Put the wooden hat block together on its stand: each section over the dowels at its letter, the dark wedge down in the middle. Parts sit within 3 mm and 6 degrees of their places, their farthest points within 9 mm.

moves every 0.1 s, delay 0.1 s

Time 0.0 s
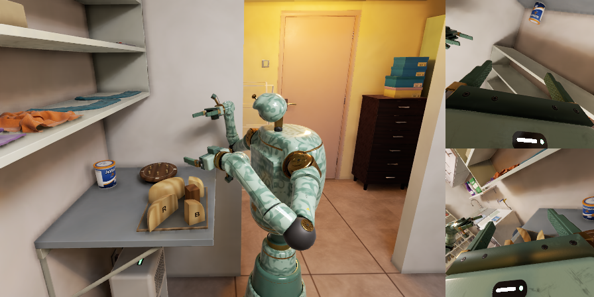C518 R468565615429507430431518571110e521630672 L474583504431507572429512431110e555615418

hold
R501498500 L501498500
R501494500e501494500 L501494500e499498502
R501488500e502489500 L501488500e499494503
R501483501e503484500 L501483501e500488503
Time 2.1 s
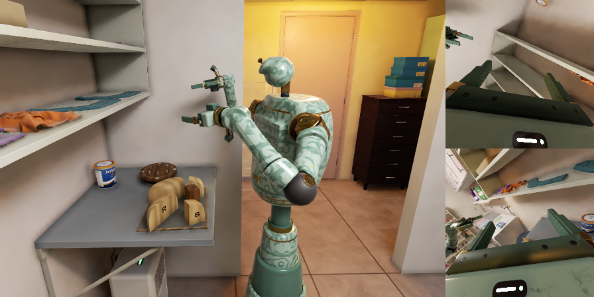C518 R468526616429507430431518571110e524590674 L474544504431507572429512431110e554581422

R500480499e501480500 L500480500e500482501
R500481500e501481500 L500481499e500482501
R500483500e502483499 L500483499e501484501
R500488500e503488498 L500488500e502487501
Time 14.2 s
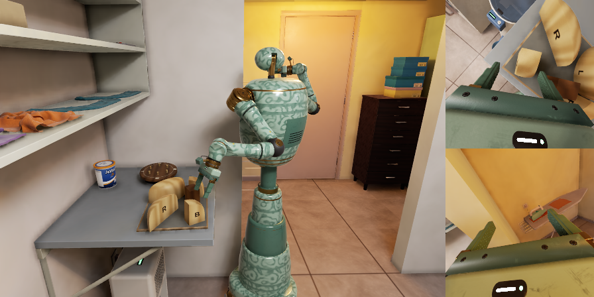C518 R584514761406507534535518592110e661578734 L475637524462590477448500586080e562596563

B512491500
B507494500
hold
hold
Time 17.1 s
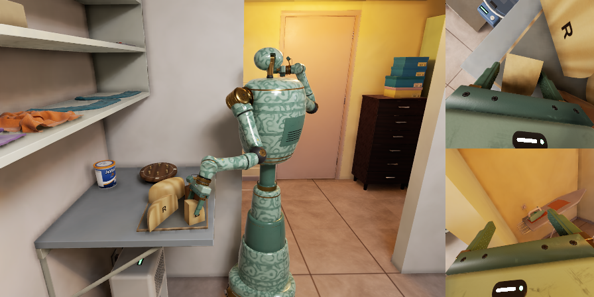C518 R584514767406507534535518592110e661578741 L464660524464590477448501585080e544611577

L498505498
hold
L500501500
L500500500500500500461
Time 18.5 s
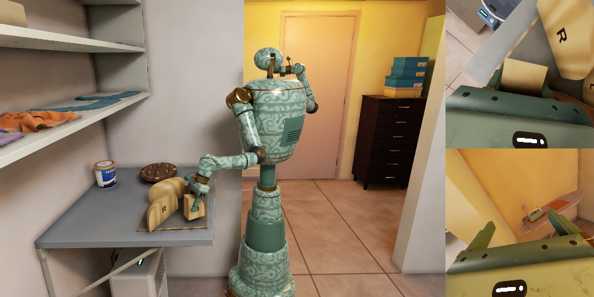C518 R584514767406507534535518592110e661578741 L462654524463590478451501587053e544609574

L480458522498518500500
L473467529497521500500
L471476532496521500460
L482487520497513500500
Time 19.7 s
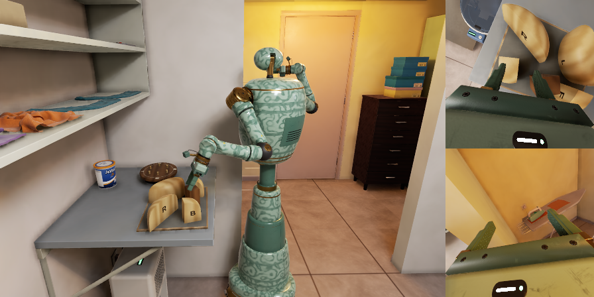C518 R584514767406507534535518592110e661578741 L463636534455588486475503597072e552603571

L513512493
L501511496500498500500
L498507498
L499504499
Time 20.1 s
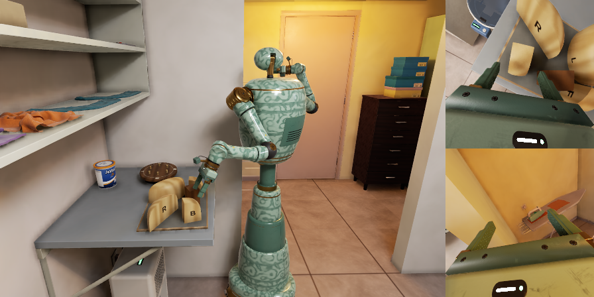C518 R584514767406507534535518592110e661578741 L470640531453587484468500595079e556605577

hold
L499500500
hold
hold
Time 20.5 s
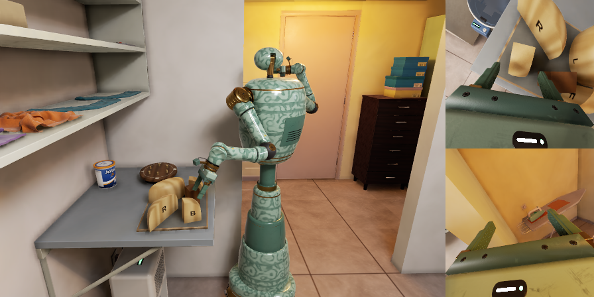C518 R584514767406507534535518592110e661578741 L470642531454587483467501595079e556605577

hold
hold
L497506499
L492514498
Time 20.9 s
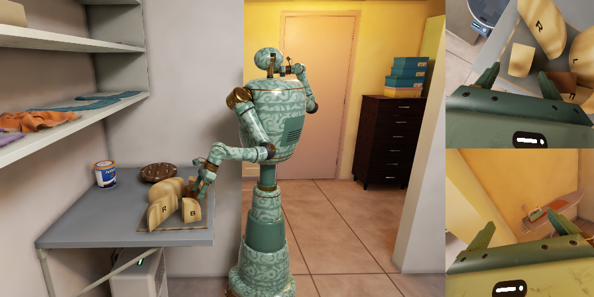C518 R584514767406507534535518592110e661578741 L469642530454587483467501595079e556605577

L486523497
L482530495500500501500e480512504
L482532494e478512504
L484529494e480510502
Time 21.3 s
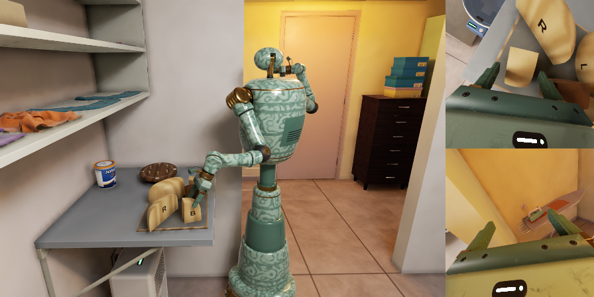C518 R584514767406507534535518592110e661578741 L463653529453587484468500595079e549609578

L489521496e485506501
L493513498e490503501
L496507499e494502500
L498504499
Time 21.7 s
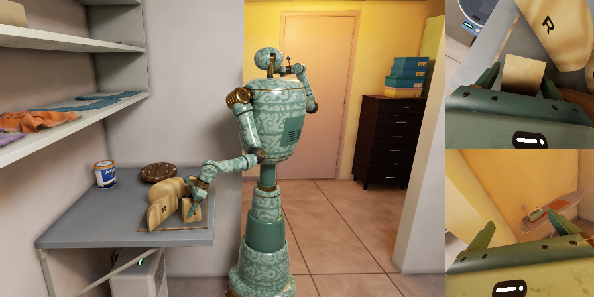C518 R584514767406507534535518592110e661578741 L458662527453587484468500595079e543612579

L499502499
hold
hold
L500500500500500500461
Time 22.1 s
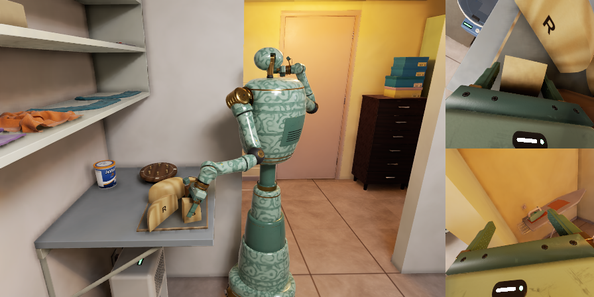C518 R584514767406507534535518592110e661578741 L458663527453587484468500595079e542612579

hold
hold
hold
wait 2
L501488500
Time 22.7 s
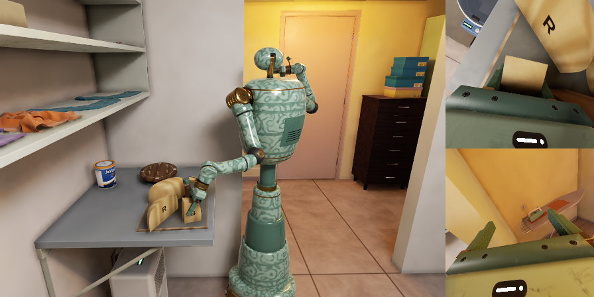C518 R584514767406507534535518592110e661578741 L458663527453587484468500595053e542612579

L500474501500501500500
L497460505500505500500
L493451511500509500500e505488481
L489451519499514500500e502487479
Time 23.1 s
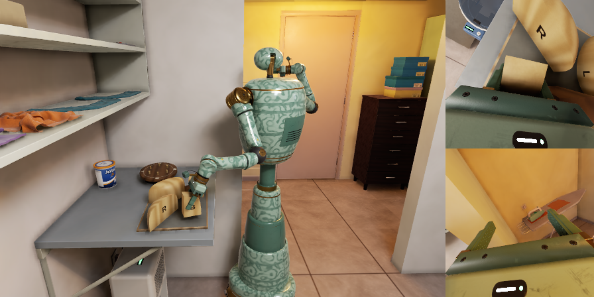C518 R584514767406507534535518592110e661578741 L458655528453587484469500595053e544609575

L484455527498519500500e499486478
L478462534496521500500
L475469540495521499500
L473477544495521499500
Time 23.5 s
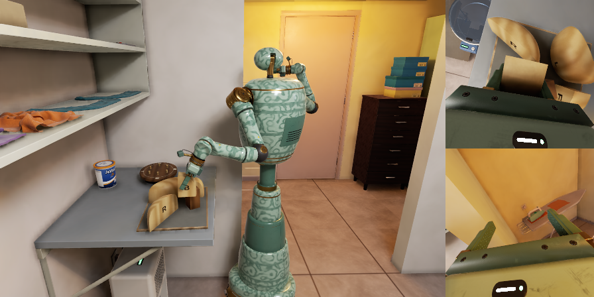C518 R584514767406507534535518592110e661578741 L452635537450587493491503600053e544604566

L472483546495521499500e476496485
L472488547496521498500e470498487
L472490547496521498500e466496487
L472493548497521498500e463495488
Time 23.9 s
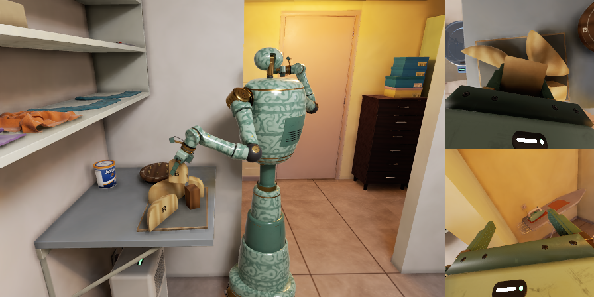C518 R584514767406507534535518592110e661578741 L439625559452588503527512596053e533602559

L472495548499520497500e459494490
L472498548500520497500e456494494
L473500548501521497500e456495498
L473502548503521498500e456496503
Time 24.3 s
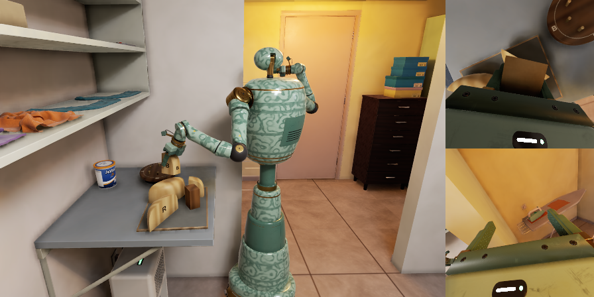C518 R584514767406507534535518592110e661578741 L427624581458590515556513582053e515599556

L473503548504520498500e456497508
L473505548505520498500e457497513
L474507548506520498500e458498517
L474510547506520498500e460499521
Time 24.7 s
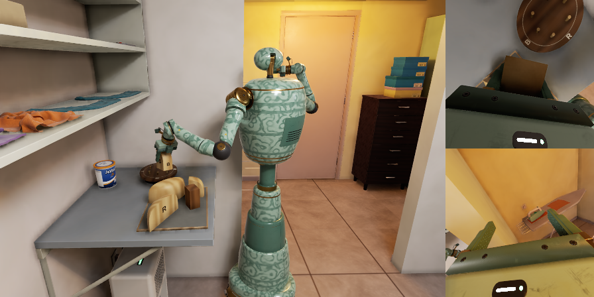C518 R584514767406507534535518592110e661578741 L417626599468590529577507564053e496597559

L474512547505520499500e461499526
L475514546504520500500e463499531
L477517545504519500500e466500535
L480522542503515500500e472503538
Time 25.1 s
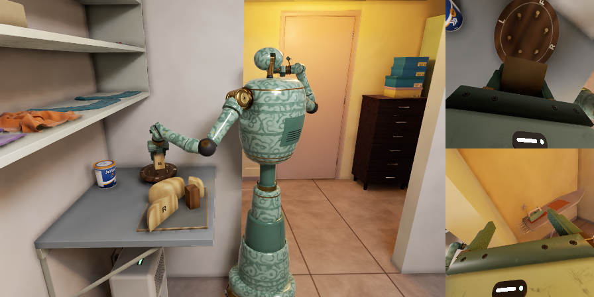C518 R584514767406507534535518592110e661578741 L405632623485588545594500533053e478597571

L484525537501511501500
L490521526500506501500
L495514515
L499508507
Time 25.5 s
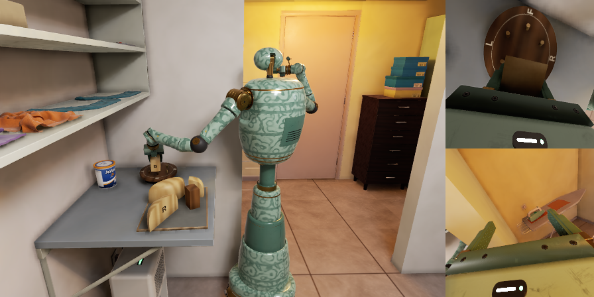C518 R583514767406507534535518592110e661578741 L398641638493587549599499516053e469598586

L500504503
hold
hold
hold
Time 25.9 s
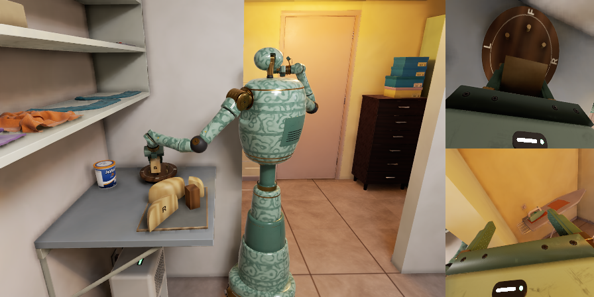C518 R584514767406507534535518592110e661578741 L397645641493587549599499516053e468598588

L503503503501500500500
L506507505501501500500
L505508503
L502507501
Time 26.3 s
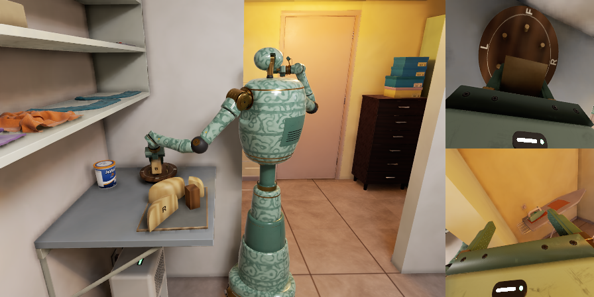C518 R584514767406507534535518592110e661578741 L399647642493587550599499515053e469599588

L500508500
L500509500
L501512500
L501517500
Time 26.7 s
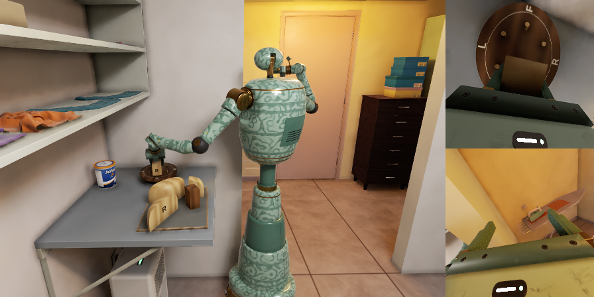C518 R584514767406507534535518592110e661578741 L399650642493586550599499515053e470600589

L502521500
L502522501
L502517501
hold
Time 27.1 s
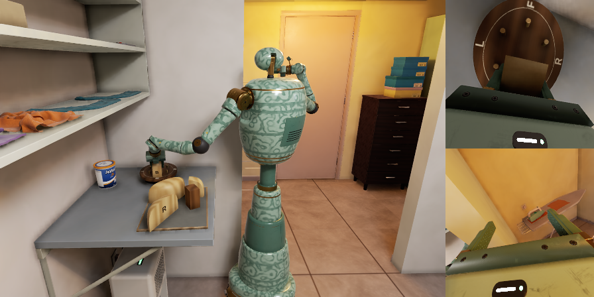C518 R584514767406506534535518592110e661578741 L399653643493586550599500515053e470601591

hold
hold
L503519501
L503521502
L504520502499500499500
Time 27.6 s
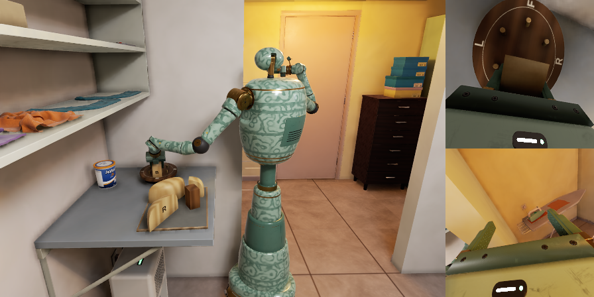C518 R584514767406506534535518592110e661578741 L399654643493586550599499515053e470601591

hold
hold
L502507500
L501501500500500500522
L500500500
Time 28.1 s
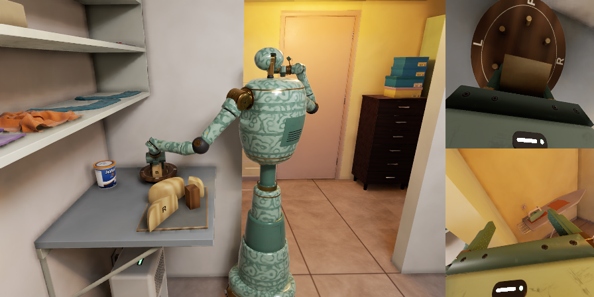C518 R584514767406507534535518592110e661578741 L399655643493586550599499515053e470601592

hold
hold
L501497499
L501489494
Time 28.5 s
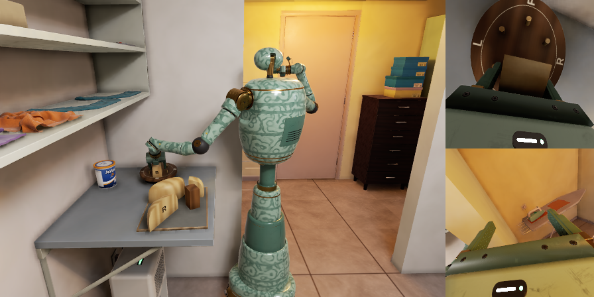C518 R584514767406507534535518592110e661578741 L399655643493586550599499515075e470602591

L502479487499501501500
L504468477494501505500e505493475
L505459470486501510529e507489467
L506458466477502516500e508485463
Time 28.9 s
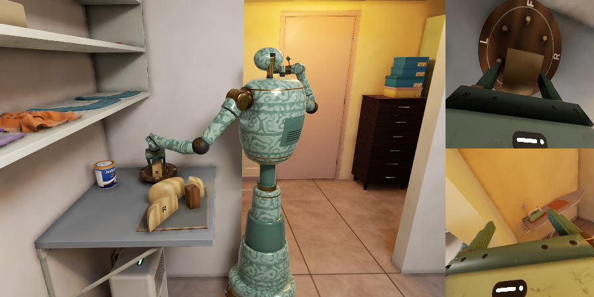C518 R583514768406507534535518592110e661578741 L399649639492587549599501514075e472600584

L508459464472502521500e510483464
L514461464478502516500e512482466
L522466464488502505500e514484469
L532478465503502491500
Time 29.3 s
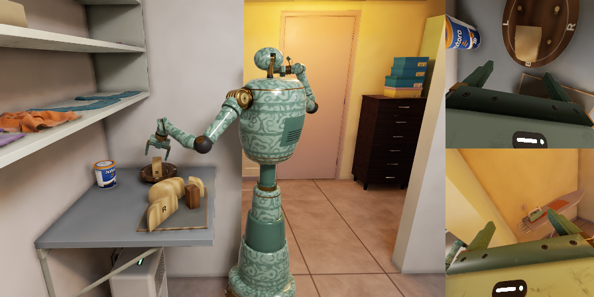C518 R584514768406507534535518592110e661578741 L403628621467593516594533505104e476593568

L541488468514502481500
L547499471515502480500
L549507473512503483500e537503482
L549511473507502490500e543508486
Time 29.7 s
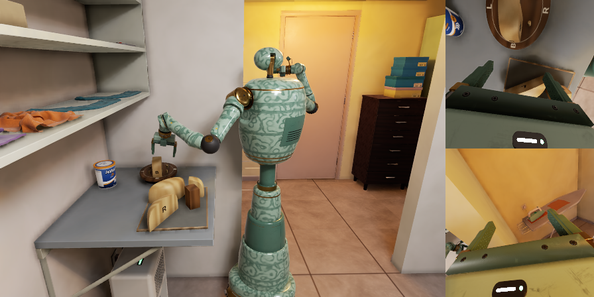C518 R584514767406507534535518592110e661578741 L420622607486595529599513505104e487589556

L548512472e550510489
L547512471e554509493
L547512471e555506497
L547514471e556505502
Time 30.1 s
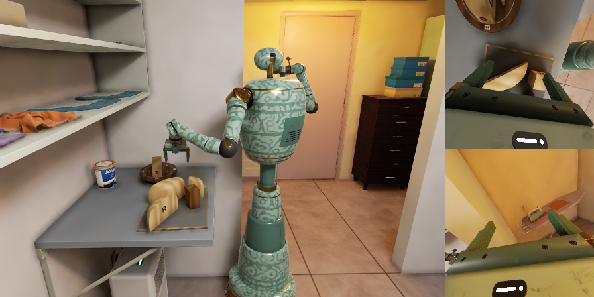C518 R584514767406507534535518592110e661578741 L438626596494594535600504504104e509594551

L546516473e554506508
L541522478e548509515
L534527485499500499500e539512521
L520524494e523512519
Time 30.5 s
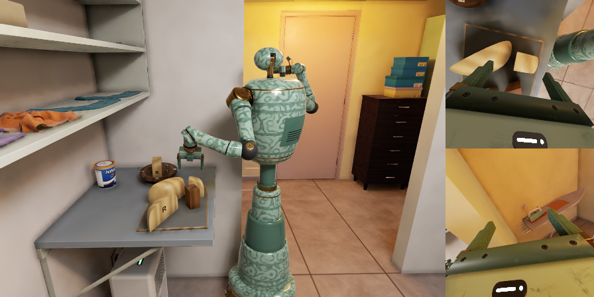C518 R584514767406507534535518592110e661578741 L460633583494594535600504504104e532597554

L507518501
L501511502
L500506501
hold
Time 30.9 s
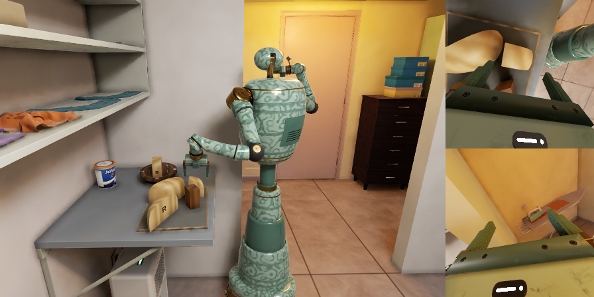C518 R584514767406507534535518592110e661578741 L465641582495594534600504504104e539601561

hold
hold
L500500500
hold
hold
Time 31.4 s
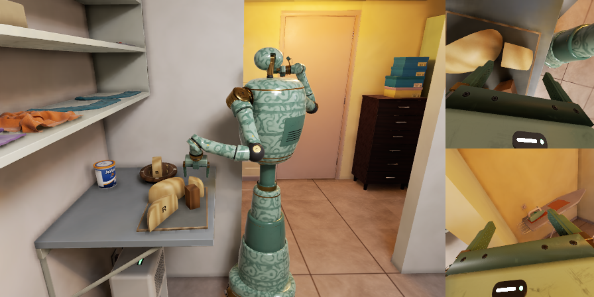C518 R584514767406507534535518592110e661578741 L465642582495594534600503504104e539601561

L499507503
L499515506
L498524510e500517522
L497532512e499521529
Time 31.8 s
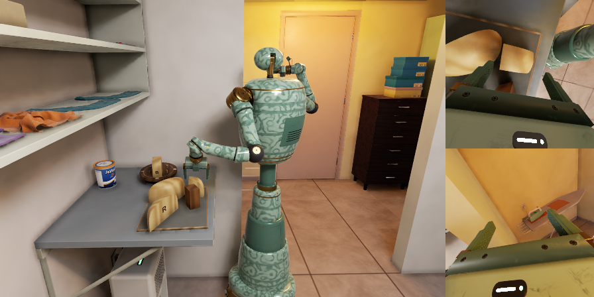C518 R584514767406507534535518592110e661578741 L465647584495594534600504504104e539603563

L497534513e499519529
L498532512e499515526
L499524509e500510519
L499515505e500506512
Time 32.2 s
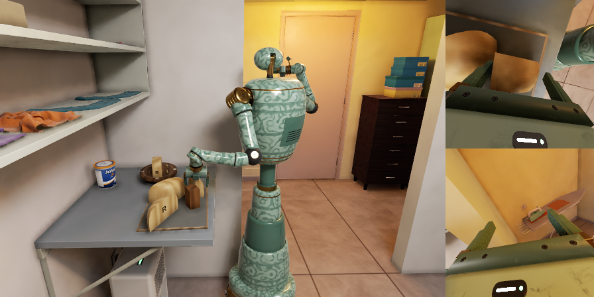C518 R584514767406507534535518592110e661578741 L464661589496594534600503504104e538612576

L499508502
L500504501
L500502501
hold
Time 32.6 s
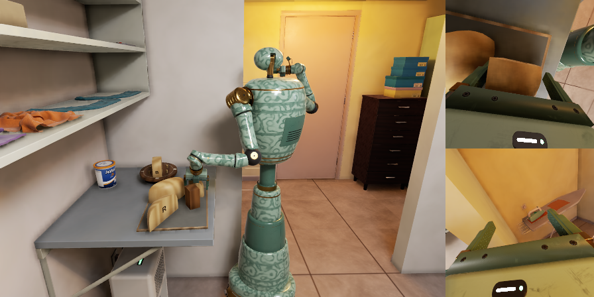C518 R584514767406507534535518592110e661578741 L464664590495594534600503504104e538613579

hold
L500499499500500500467
hold
L500500500
hold
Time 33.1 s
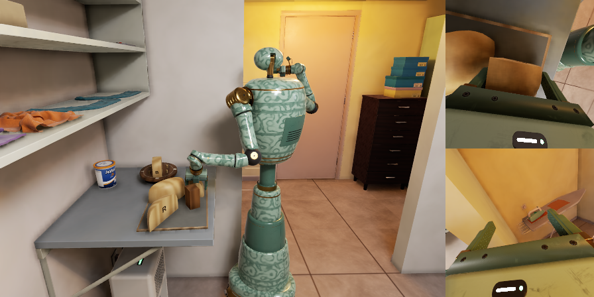C518 R584514767406507534535518592110e661578741 L464665590495594534600503504090e538613579

hold
hold
L500489501
L499476505500498500500
L495468517501494500500e498497493
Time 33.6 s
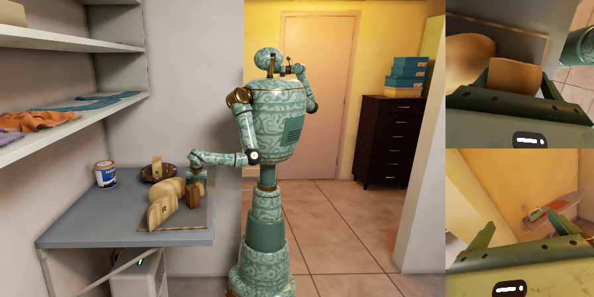C518 R584514767406507534535518592110e661578741 L464661591495594534600503505081e538613578

L490467530502489500500
L486473541503483500500
L483480549504478499500e488512519
L482486552506476498500e485516529
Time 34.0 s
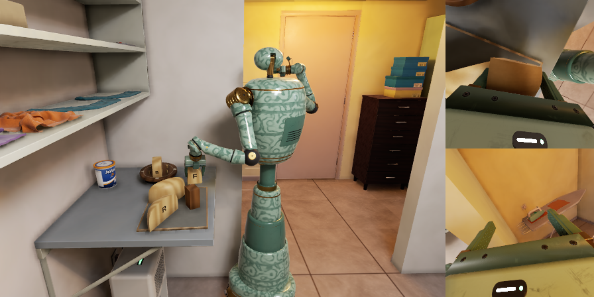C518 R584514767406507534535518592110e661578741 L460650603490593534598503521081e536613577

L482490552506476497500e484515534
L480492551506476497500e483514539
L477493549506476497500e480512544
L474494547504477496500e477510547
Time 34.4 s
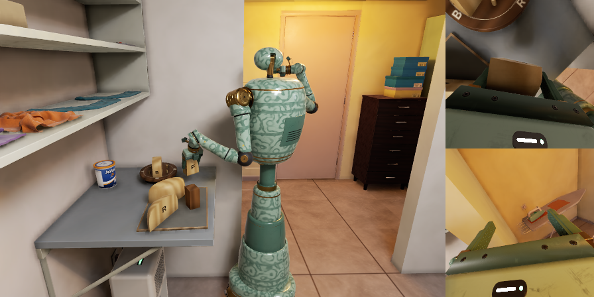C518 R584514767406507534535518592110e661578741 L451645629479591535581496559081e529620592

L471493545502477496500e473506549
L466493541500476497500e470502549
L463493538498476498500
L460493534496476498500
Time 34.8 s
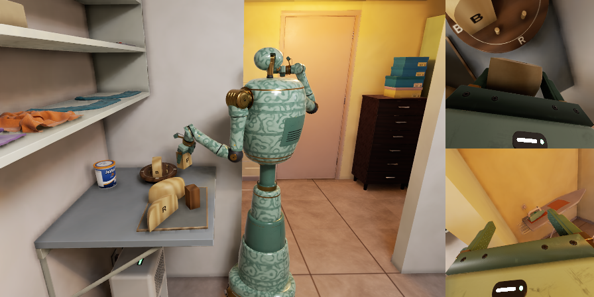C518 R584514767406507534535518592110e661578741 L439643646473592529558491581081e517622614

L457494530495476499500
L454494526494476499500
L453494523494477500500
L452496522494477500500
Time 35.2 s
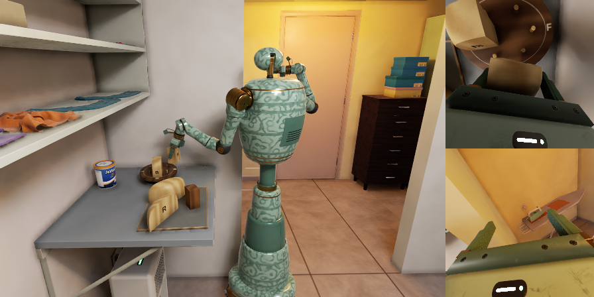C518 R584514767406507534535518592110e661578741 L418640662468594508520498598081e500617633

L452499522495477500500
L455505522498481501500
L461512519500487501500
L476514510500493501500
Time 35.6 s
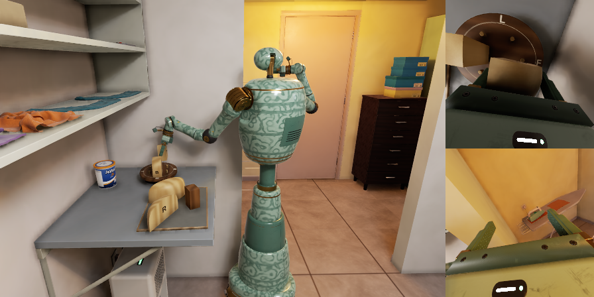C518 R584514768406507534535518592110e661578741 L397642673468594491489505599081e480603645

L491513503
L499510500501500500500
L500506499
L500503500
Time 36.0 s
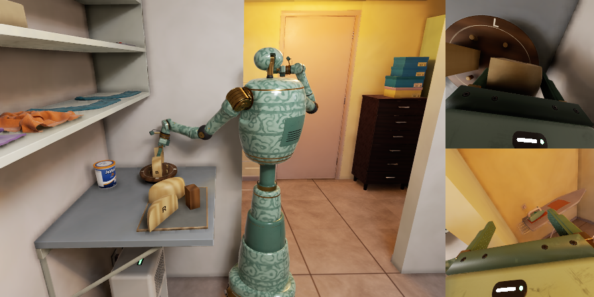C518 R584514767406507534535518592110e661578741 L393647675467594490485505599081e474597645

L500501500
hold
hold
hold
hold
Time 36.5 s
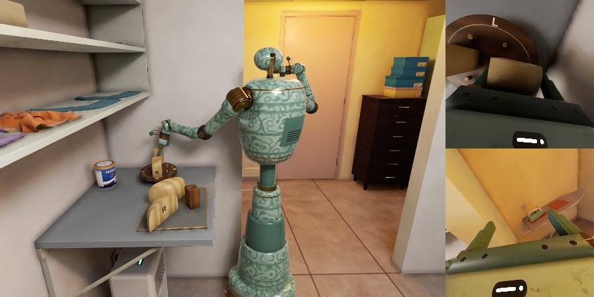C518 R584514767406507534535518592110e661578741 L393647675468594490485505599081e473597645

L499502494
L498504490500500501500
L498505493
L500506498
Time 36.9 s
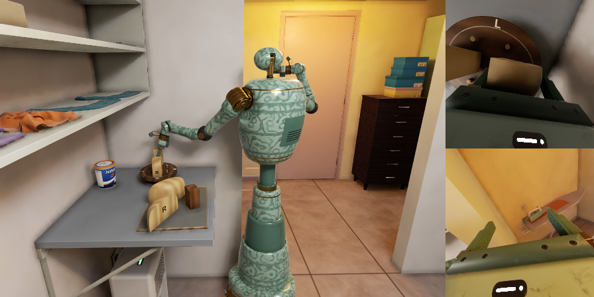C518 R584514768406507534535518592110e661578741 L392649673467594490485505599081e473598643

L501508500
L501509500
L501512499
L501518499
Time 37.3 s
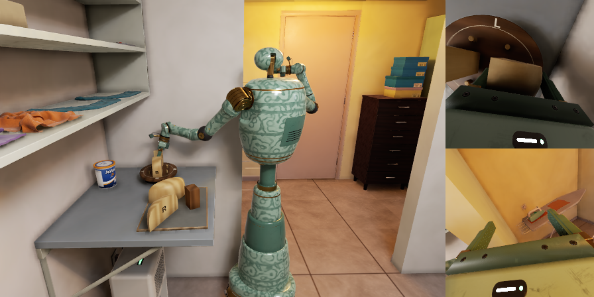C518 R584514768406507534535518592110e661578741 L392651672466594491485504599081e473598643

L501523498
L501526498
L502525498499500497500
hold
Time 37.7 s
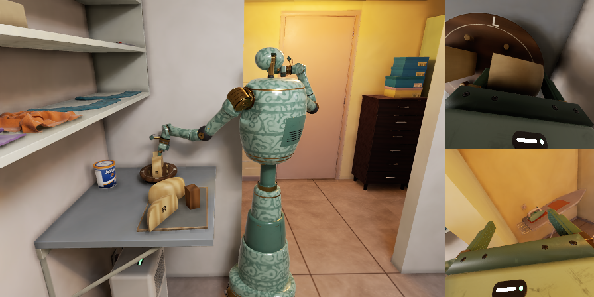C518 R585514767406506534535518592110e661578741 L392654673465593491485504599082e472598642

hold
hold
L502508498499500499500
L501501499500499500520e501503496
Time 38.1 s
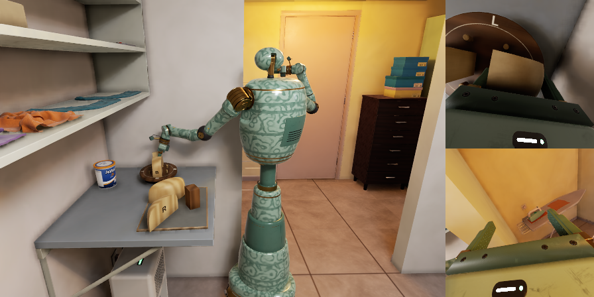C518 R584514767406506534535518592110e661578741 L391655673465593491484504599082e472598642

L500500499
hold
hold
L501496500
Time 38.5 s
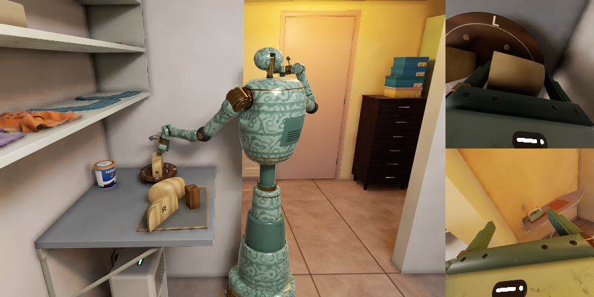C518 R584514767406507534535518592110e661578741 L391655672465593490483504599102e472599641

L500485500
L500473500
L501462500
L501457501
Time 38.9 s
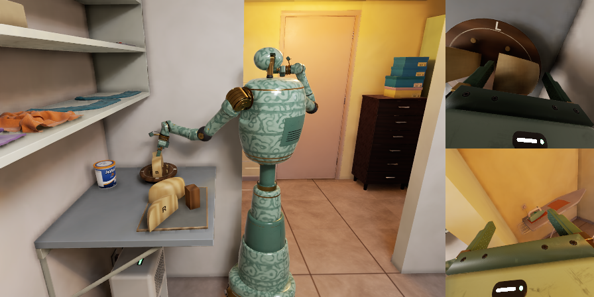C518 R583514767406507534535518592110e661578741 L391646673465593490484504599102e473599642

L499464504
L497476507499500500486
L497490506
L499499502500500500460
